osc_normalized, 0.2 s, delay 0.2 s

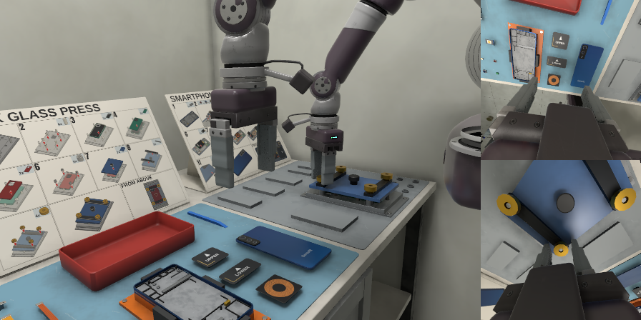R 436 -51 59, 1 1 -100, -85 53 0, 40. L 369 308 175, 1 0 -100, 2 -100 0, 88. Base. Camera 38 686 322, 65 -72 -25, -75 -66 -4

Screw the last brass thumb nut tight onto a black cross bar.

[-0.005, -0.011, 0.087, 0.000, 0.000, 0.000, 0.14, 0.000, 0.000, 0.000, 0.000, 0.000, 0.000, -0.88, 0.000, 0.000, 0.000]
